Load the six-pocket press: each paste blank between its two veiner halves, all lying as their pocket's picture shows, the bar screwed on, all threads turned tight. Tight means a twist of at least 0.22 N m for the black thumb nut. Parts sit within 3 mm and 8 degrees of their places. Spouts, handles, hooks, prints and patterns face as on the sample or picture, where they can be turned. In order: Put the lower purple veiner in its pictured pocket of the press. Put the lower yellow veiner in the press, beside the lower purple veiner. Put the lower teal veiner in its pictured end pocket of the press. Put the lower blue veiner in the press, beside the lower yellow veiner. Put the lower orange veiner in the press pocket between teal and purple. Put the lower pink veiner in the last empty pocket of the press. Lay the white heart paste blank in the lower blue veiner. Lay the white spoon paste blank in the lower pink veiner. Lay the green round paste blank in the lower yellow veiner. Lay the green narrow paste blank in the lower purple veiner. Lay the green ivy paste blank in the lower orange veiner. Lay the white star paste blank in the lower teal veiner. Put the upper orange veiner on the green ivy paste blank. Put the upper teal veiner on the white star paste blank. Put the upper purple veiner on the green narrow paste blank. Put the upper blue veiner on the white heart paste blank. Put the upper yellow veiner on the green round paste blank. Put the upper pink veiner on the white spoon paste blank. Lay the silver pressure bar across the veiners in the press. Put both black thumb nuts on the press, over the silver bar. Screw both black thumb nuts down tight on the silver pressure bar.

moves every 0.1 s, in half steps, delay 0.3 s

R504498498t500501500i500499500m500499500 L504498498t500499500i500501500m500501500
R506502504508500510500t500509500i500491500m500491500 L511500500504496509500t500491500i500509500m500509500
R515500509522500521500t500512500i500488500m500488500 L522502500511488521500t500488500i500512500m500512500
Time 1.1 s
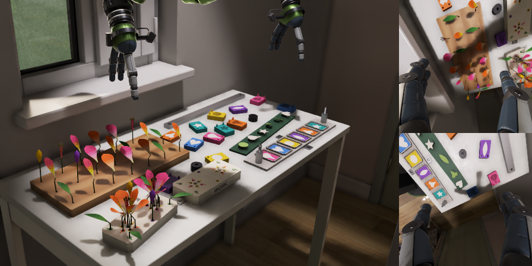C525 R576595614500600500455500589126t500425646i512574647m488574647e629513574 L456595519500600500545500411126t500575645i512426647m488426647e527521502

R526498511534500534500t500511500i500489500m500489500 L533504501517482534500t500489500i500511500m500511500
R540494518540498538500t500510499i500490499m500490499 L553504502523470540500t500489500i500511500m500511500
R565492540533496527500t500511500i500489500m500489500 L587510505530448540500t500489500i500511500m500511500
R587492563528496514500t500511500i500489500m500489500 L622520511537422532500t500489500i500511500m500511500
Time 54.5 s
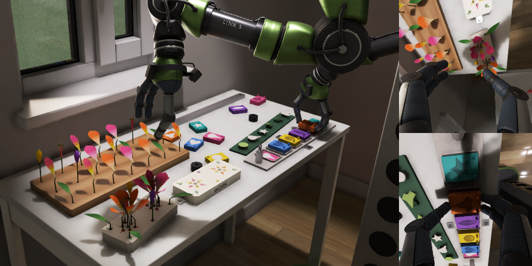C525 R592643577500600500575500434053t500465645i512534646m488534646e665540524 L478597467473596505547518413064t500541646i512460647m488460647e569551464

hold
hold
Rt500503500i500497500m500498500
Rt500501500i500500501m500500501
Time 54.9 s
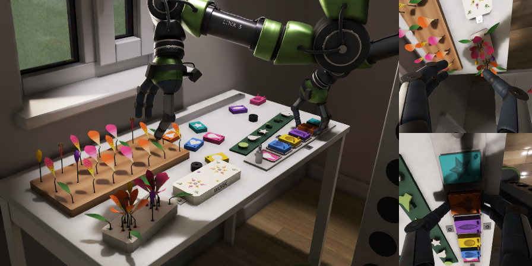C525 R592645577500600500575500434053t500465645i512534646m488534646e664540525 L478597467473596505547518413064t500541646i512460647m488460647e569551464

Rt500498500i500502500m500501500
Rt500497500i500503500m500503500
Rt500496500i500504500m500504500
Ri500503500
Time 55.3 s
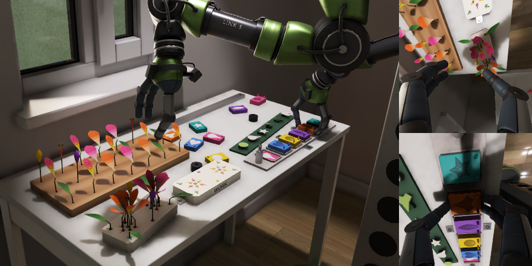C525 R592645577500600500575500434054t500464645i512535647m488535646e664541525 L478597467473596505547518413064t500541646i512460647m488460647e569551464

hold
Ri500501500
R500490500
R500474500
R499454507500504500500
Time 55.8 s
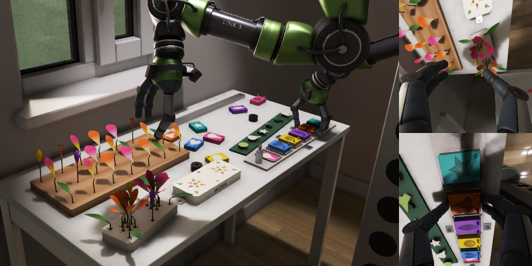C525 R592646577500600500575500434062t500460645i512539647m488539646e664541525 L478597467473596505547518413064t500541646i512460647m488460647e569551464

R491434521500514500500
R478434546500530500500
R463452576500550500500
R450476603500566500500
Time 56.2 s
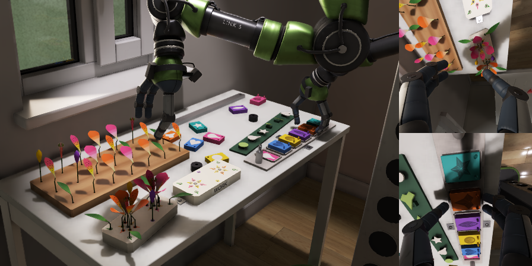C525 R592642577500600500575500434062t500460645i512539647m488539646e665540524 L478597467473596505547518413064t500541646i512460647m488460647e569551464

R441492623500578500500
R436498631502584499500
R436498636502588499500
R436498636502588499500
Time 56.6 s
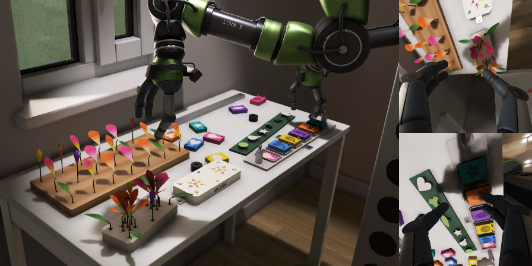C525 R587634587499600499559500419062t500460645i512539647m488539646e660542525 L478597467473596505547518413064t500541646i512460647m488460647e569551464

R436498636502588499500
R434496636502588499500
R433496635500588500500
R437496629500584500500
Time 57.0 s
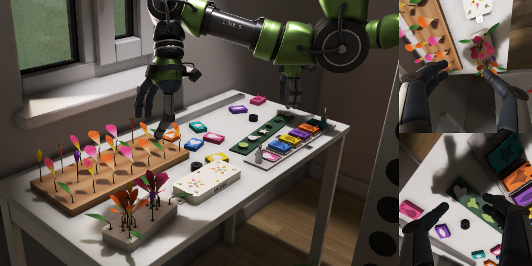C525 R577634608499600499516499401062t500460645i512539647m488539646e642550538 L478597468473596505547518413064t500541646i512460647m488460647e569551464

R443498617500578500500
R454502596501564497500
R468510568501546497500
R482512540502528499500
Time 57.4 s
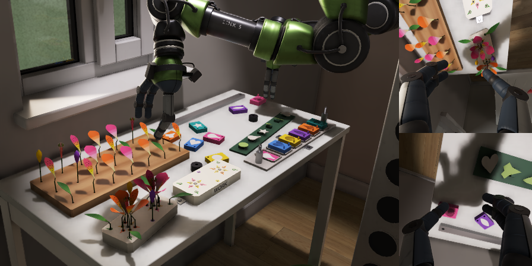C525 R567634629499600499468499405062t500460645i512539647m488539646e621551556 L478597468473596505547518413064t500541646i512460647m488460647e569551464

R493510518
hold
hold
R502498499500500500500
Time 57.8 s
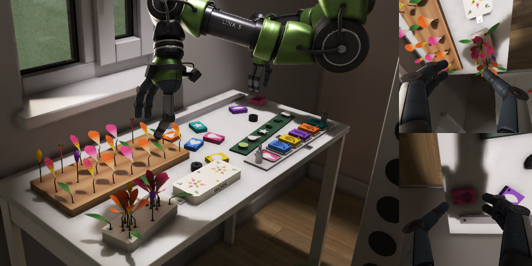C525 R560636642500600500442500419062t500460645i512539647m488539646e606547571 L478597468473596505547518413064t500541646i512460647m488460647e569551464

hold
hold
hold
hold
